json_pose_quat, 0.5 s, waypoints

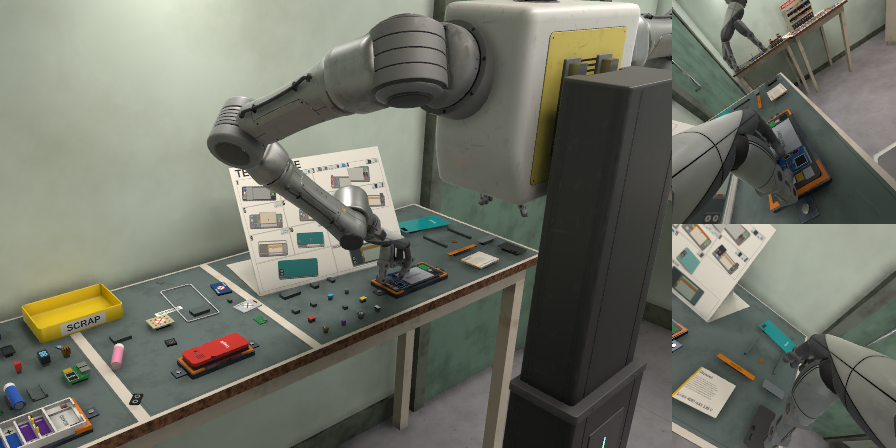R 370 -467 131, 0 0 -100, 100 -3 0, 104, tips 9 -10 133, 25 112 135, 7 113 135, -11 113 131. L 406 -110 18, -8 -4 -100, 2 100 -4, 11, tips 17 -32 122, 18 -71 124, 7 -47 75, -11 -45 66. Base. Camera -518 901 697, 69 -62 -37, -66 -75 2
{"right": {"position": [0.370, -0.467, 0.131], "rotation": [0.001, -0.718, -0.696, 0.001], "gripper": 0.104, "thumb": [0.009, -0.010, 0.133], "index": [0.025, 0.112, 0.135], "middle": [0.007, 0.113, 0.135], "ring": [-0.011, 0.113, 0.131]}, "left": {"position": [0.406, -0.110, 0.018], "rotation": [0.041, -0.011, -0.999, 0.021], "gripper": 0.011, "thumb": [0.017, -0.032, 0.122], "index": [0.018, -0.071, 0.124], "middle": [0.007, -0.047, 0.075], "ring": [-0.011, -0.045, 0.066]}, "base": [0.000, 0.000, 0.000]}

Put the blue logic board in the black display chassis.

{"left": {"position": [0.403, -0.108, 0.018], "rotation": [0.041, -0.010, -0.999, 0.005], "gripper": 0.008, "thumb": [0.016, -0.035, 0.121], "index": [0.018, -0.068, 0.123], "middle": [0.007, -0.047, 0.076]}}
